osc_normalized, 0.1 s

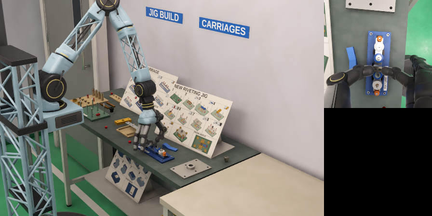R 458 -306 60, -1 -25 -97, -100 3 0, 16, tips 0 -22 158, 30 95 177, 0 18 160, -30 95 176. Base. Camera -753 -1840 1011, 59 72 -36, 77 -64 0

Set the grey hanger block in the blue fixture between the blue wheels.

[-0.002, -0.004, 0.003, 0.000, 0.000, 0.000, 0.98, 0.000, 0.000, 0.000, 0.000, 0.000, 0.000, 0.000, 0.000, 0.000, 0.000, 0.000, 0.000, 0.000, 0.000, 0.000]
